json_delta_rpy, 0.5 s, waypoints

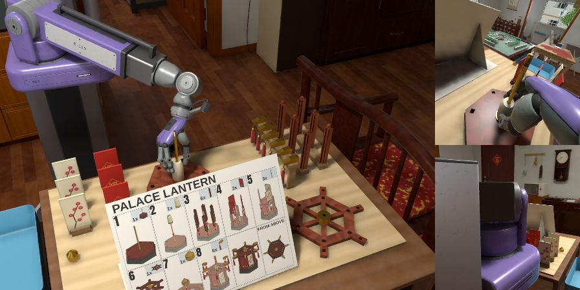R 523 348 909, 35 16 -92, 38 -92 -2, 35, tips 14 29 122, 23 79 123, 3 80 127, -8 31 78, -18 32 70. Base. Camera 1517 211 1803, -75 19 -64, 25 97 -1

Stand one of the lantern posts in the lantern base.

{"arm": {"position": {"x": -9.7, "y": -8.1, "z": 48.8}, "rotation": {"roll": -1.2, "pitch": 0.6, "yaw": 1.0}, "grip": 0.43, "thumb": {"thumb_x": 1.0, "thumb_y": -8.5, "thumb_z": 0.0}, "index": {"index_x": 0.6, "index_y": -3.0, "index_z": 0.0}, "middle": {"middle_x": 3.4, "middle_y": -4.6, "middle_z": -3.3}, "ring": {"ring_x": -0.1, "ring_y": -0.1, "ring_z": -0.5}, "little": {"little_x": 0.5, "little_y": 0.1, "little_z": 0.4}}}
